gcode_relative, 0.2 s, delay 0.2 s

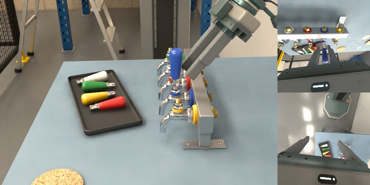R 478 -211 361, 0 0 -100, 0 100 0, 128. L 847 95 134, 17 -62 -77, 96 27 0, 32. Camera 1564 73 471, -87 -11 -48, -11 99 -4

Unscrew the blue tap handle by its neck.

T2 G91 G1 X1.3 Y-4.4 Z-5.5 A0.2 B0.0 C-0.1 S32.2
